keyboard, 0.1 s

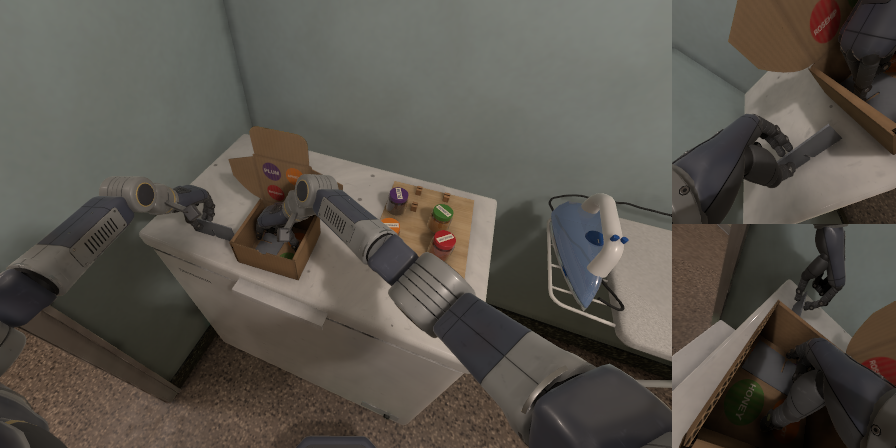R -149 641 483, 0 100 0, -93 0 36, 68, tips 16 -9 124, 15 103 125, 6 44 75, -10 40 66, -21 39 60. L -340 604 523, -7 100 5, -33 3 -94, 15, tips 15 -32 125, 23 -62 126, 6 -62 126, -10 -40 66, -21 -39 59. Base. Head 0 49. Camera 658, 0 76 65, 100 0 0

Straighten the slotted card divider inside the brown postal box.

-
